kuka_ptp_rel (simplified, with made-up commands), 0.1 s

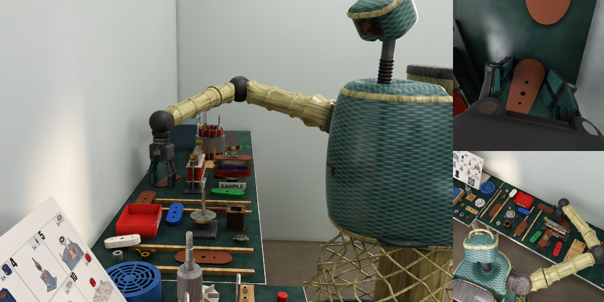R joints 104 51 70 102 97 79 -13, 755 -274 17, 0 0 -100, 88 -47 0, 67. Torso joints 470. Base. Camera 676 1158 534, -11 -96 -27, -99 11 2

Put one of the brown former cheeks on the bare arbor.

PTP_REL {A1 -0.07, A2 -0.10, A3 -0.02, A4 -0.18, A5 0.01, A6 -0.04, A7 -0.08}
